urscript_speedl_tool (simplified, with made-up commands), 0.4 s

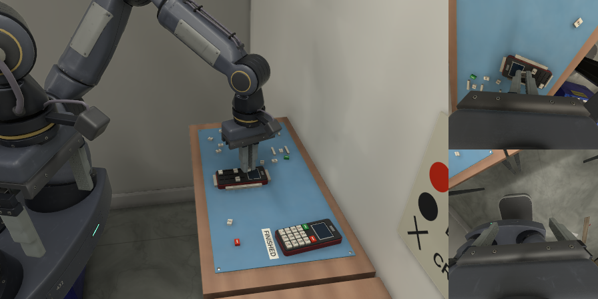R -224 316 328, 0 100 0, -17 0 -99, 110. L 42 485 645, 0 100 0, -91 0 -41, 9. Base. Camera 533, -2 56 83, 100 3 0

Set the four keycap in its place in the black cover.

right: speedl(in_tool([0.002, 0.000, 0.000, 0.00, 0.00, 0.00]), a=5)
right: rq_move(0)
left: speedl(in_tool([-0.053, 0.056, 0.019, 0.01, 0.01, 0.51]), a=5)
left: rq_move(239)
set_base([0.000, 0.000, 0.000])
